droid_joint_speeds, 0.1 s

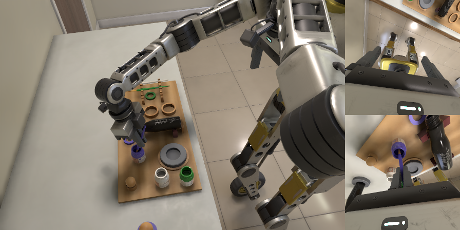R joints 67 12 -69 50 78 -93 -112, 522 -90 115, -23 15 -96, -55 -83 0, 7. L joints 105 17 -71 130 -64 98 -63, 214 28 371, 0 0 -100, 0 -100 0, 110. Torso joints 456. Base. Camera 535 413 763, -16 -66 -74, -96 29 -5

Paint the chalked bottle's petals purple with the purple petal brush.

[0.00, 0.01, 0.01, 0.05, 0.00, -0.02, 0.04, 1.00, 0.00, 0.00, 0.00, 0.00, 0.00, 0.00, 0.00, 0.00, 0.000, 0.000, 0.000, 0.00]
